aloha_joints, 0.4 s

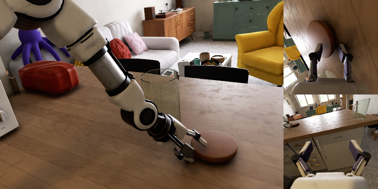R joints 111 43 105 99 -72 6, 582 -330 98, 76 64 -7, 63 -77 -14, 96. L joints 117 33 91 -13 16 75, 671 488 31, 66 9 -75, -74 -10 -67, 46. Torso joints 746. Camera 450 3 460, 17 89 -43, 96 -24 -11
[2.046, 0.584, 1.590, -0.222, 0.287, 1.317, 0.48, 1.942, 0.755, 1.841, 1.730, -1.253, 0.105, 1.00, 0.746]

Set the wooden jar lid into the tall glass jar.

[2.017, 0.567, 1.538, -0.299, 0.266, 1.417, 0.38, 1.942, 0.754, 1.840, 1.730, -1.253, 0.106, 1.00, 0.746]
